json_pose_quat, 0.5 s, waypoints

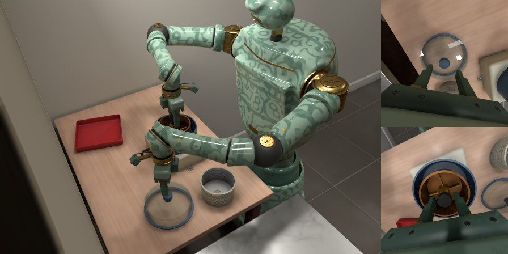R 457 -126 934, -1 0 -100, 14 99 0, 44. L 620 105 892, 0 -1 -100, -56 -83 1, 56. Base. Camera 877 724 1695, -38 -66 -65, -85 52 -3
{"right": {"position": [0.457, -0.126, 0.934], "rotation": [0.003, -0.069, -0.998, 0.000], "gripper": 0.044}, "left": {"position": [0.620, 0.105, 0.892], "rotation": [0.004, 0.956, -0.295, 0.002], "gripper": 0.056}, "base": [0.000, 0.000, 0.000]}

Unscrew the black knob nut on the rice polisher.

{"right": {"rotation": [0.003, -0.586, -0.810, 0.002]}, "left": {"rotation": [0.003, 0.956, -0.294, 0.001]}}
